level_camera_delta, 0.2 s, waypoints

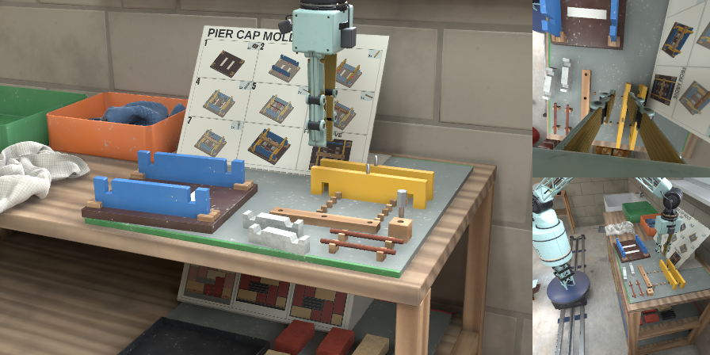R 100 453 1564, -1 100 0, 40 1 92, 32. Base. Camera 603, -1 33 94, 100 2 0

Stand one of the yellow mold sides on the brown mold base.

R551508489501501498500 B500500500
